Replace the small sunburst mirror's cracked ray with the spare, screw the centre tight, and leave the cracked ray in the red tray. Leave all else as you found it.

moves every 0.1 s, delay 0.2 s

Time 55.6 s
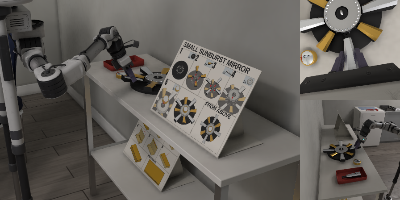C524 R484668687540590519542501409032e417639601

R507500503
R508499503
R510500504
R509503504
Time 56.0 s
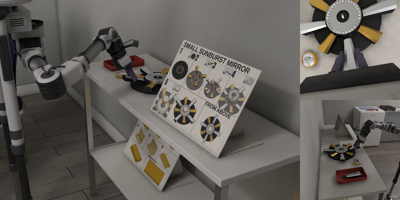C524 R485667688543588520542500409032e416640601

R508505503
R505506502
hold
R505504502
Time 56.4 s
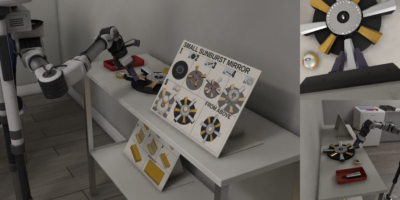C524 R487667689543588520542500409032e418640602

hold
hold
hold
R503503501e499499500
R501503500501500498500e494501497
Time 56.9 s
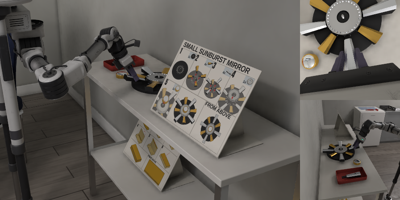C524 R487668689543588520542500409032e418640602

R499503499502501495500
R498503499503501493500
R498501499504500492500
R498499499504500493500
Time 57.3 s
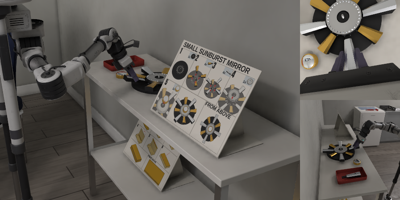C524 R486668689545587521542500409032e416641601

R499499499502500495500
hold
hold
hold
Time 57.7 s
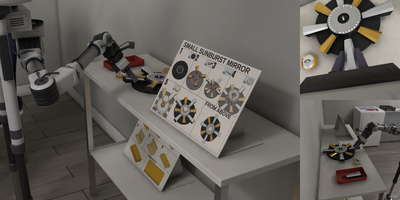C524 R486668688553581525541501409032e410646599

R499498500
R499496500
hold
hold
hold
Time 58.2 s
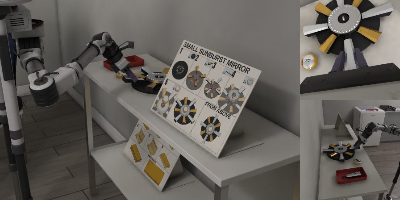C524 R486668688554581525541500409032e410645599

R502500501501499500500
R505500503
R507500503
R507499503
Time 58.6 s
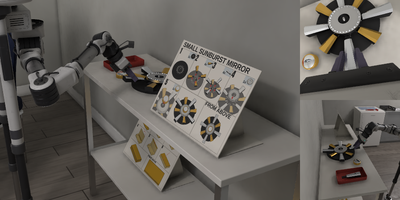C524 R486667688553581526542501409032e410645599

R507499503500500500500
R506500503499500501500
R504501502
R501501500
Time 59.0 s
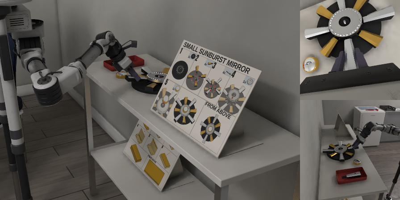C524 R489667690553581526542501409032e413645600

R500501500
hold
hold
hold
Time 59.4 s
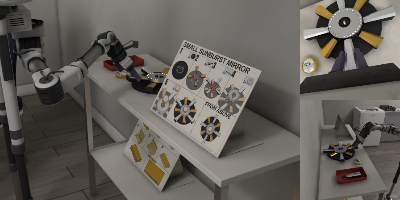C524 R490668690552582525542501409032e414644601

R499501500501500499500
R499503499
R499503499
R499503499
hold
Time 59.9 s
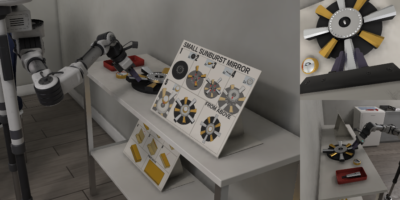C524 R489668690553581526542501409032e413646601

hold
hold
R500498500499501503500
R501496500498500504500
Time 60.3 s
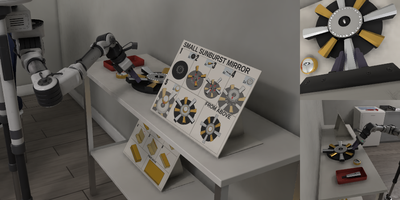C524 R489669690553581526542501409032e413646600

hold
R500500500
R499503500
R499503500
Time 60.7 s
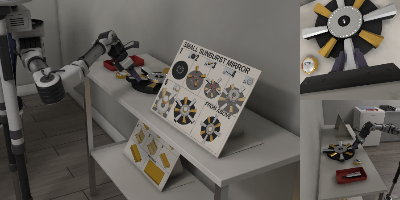C524 R489668690550583524542501409032e415644601

hold
hold
hold
R499502499501500498500
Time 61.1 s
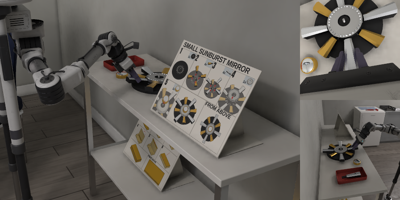C524 R489669690550583524542501409032e415644601

R499505499502500495500
R499506499503500493500
R498506500503500492500
R498506500503500492500
R498505500503500493518
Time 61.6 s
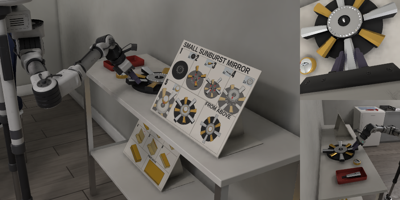C524 R489671690555579526542501409032e411648600

hold
R499501500501500499500
hold
hold
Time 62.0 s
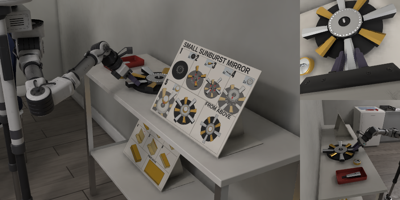C524 R489673690562573529542501409032e405655600

hold
hold
hold
R500487500
R499474502499499501530
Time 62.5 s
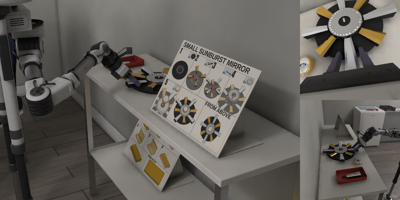C524 R488673690562573529542501409050e404655600

R494467513495496506500
R489471526490493512500
R483482538485490517500
R479493544483487520500
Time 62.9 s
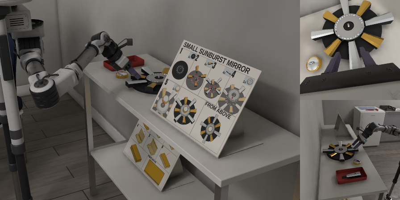C524 R487663693557577528545499411064e410647600

R476501546483485523500e564452546
R475504546484485524500
R476508545485485523500
R478511542487486522500
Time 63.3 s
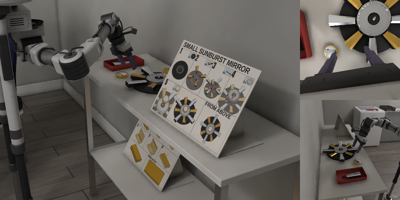C524 R478661710528595515562494422080e435626613

R484516530491490516500
R491518517495494509500
R497513506
hold
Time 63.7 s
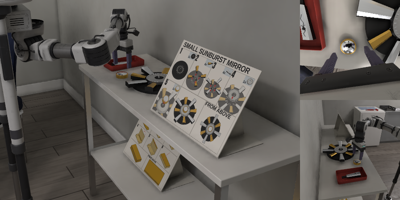C524 R470666724501600501575500434080e454620634

R500500500500500500500
Re499495499
R500500500
hold
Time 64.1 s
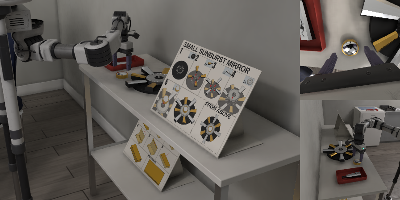C524 R469668725499600500576501435080e455622637

hold
R500511499
R500521499
R500525499
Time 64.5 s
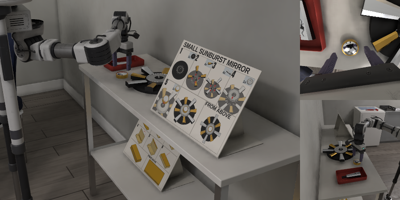C524 R470668725499600500576501435080e455621636

R500521500
R500513500
hold
hold
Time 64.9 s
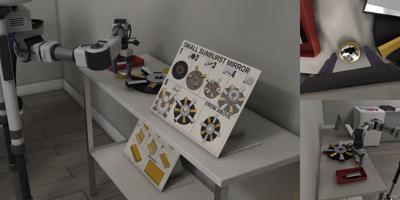C524 R469677725499600500576501435080e455626636

R500499500500500500460
R500499500500500500460
R500500500500500500460
hold
R500500500500500500460
R500500500500500500490
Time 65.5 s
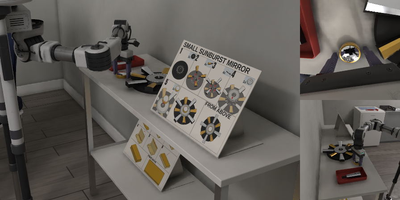C524 R469677725499600500576501435067e455627636

R500500500500500500490
R500500500500500500490
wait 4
R500486500
R501471499e499484499
R509461495500501500500e498479499
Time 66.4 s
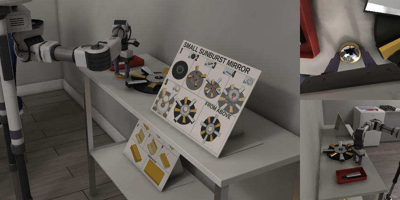C524 R469677725499600500576501435057e455627636

R519461489500503500500e496480497
R532471481500505500500e494487493
R541483476500506500500e494493492
R546492473500506500500e496499494
